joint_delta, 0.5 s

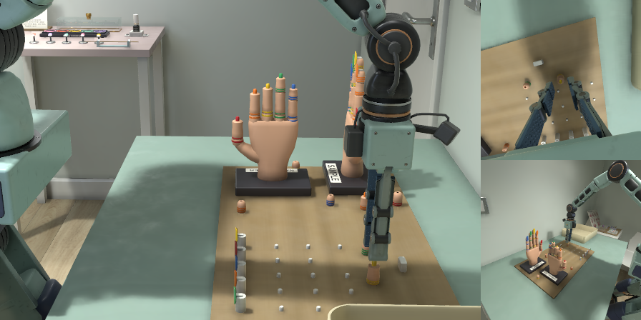R joints 2 45 0 89 0 46 -6, 584 -19 80, 0 0 -100, 7 -100 0, 31. Torso joints 354. Base. Camera 456 -952 546, -6 93 -35, 100 7 0

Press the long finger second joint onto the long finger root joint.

R498535499500499465502500 B500500500
